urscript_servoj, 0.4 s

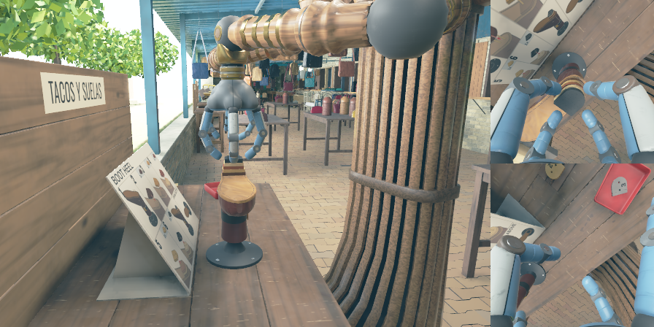R joints 65 81 -99 143 73 -91 -82, 452 -228 268, 8 1 -100, -94 35 -7, 59, tips 0 -39 171, 145 0 158, 0 40 170, -145 0 158. L joints 36 78 -91 118 79 -95 148, 563 62 270, 0 0 -100, -39 -92 0, 60, tips 0 40 178, 38 0 178, -1 -40 178, -39 0 178. Torso joints 397. Camera 909 852 433, -42 -88 -22, -90 43 0
servoj([1.1411, 1.4070, -1.7275, 2.4941, 1.2708, -1.5871, -1.4277]) # right
rq_move(178) # right
set_thumb([0.000, -0.039, 0.171]) # right
set_index([0.145, 0.000, 0.158]) # right
set_middle([0.000, 0.040, 0.170]) # right
set_ring([-0.145, 0.000, 0.158]) # right
servoj([0.6318, 1.3565, -1.5891, 2.0585, 1.3732, -1.6508, 2.5917]) # left
rq_move(177) # left
set_thumb([0.000, 0.040, 0.178]) # left
set_index([0.038, 0.000, 0.178]) # left
set_middle([-0.001, -0.040, 0.178]) # left
set_ring([-0.039, 0.000, 0.178]) # left
set_torso([0.397])

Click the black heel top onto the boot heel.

servoj([1.1398, 1.4069, -1.7278, 2.4952, 1.2699, -1.5878, -1.4254]) # right
set_thumb([0.000, -0.039, 0.170]) # right
set_index([0.147, 0.000, 0.158]) # right
set_middle([0.000, 0.040, 0.171]) # right
set_ring([-0.146, 0.000, 0.158]) # right
servoj([0.7250, 1.4243, -1.5216, 2.1875, 1.3671, -1.6704, 2.6200]) # left
rq_move(174) # left
set_index([0.041, 0.000, 0.179]) # left
set_middle([0.000, -0.041, 0.179]) # left
set_ring([-0.040, 0.000, 0.178]) # left
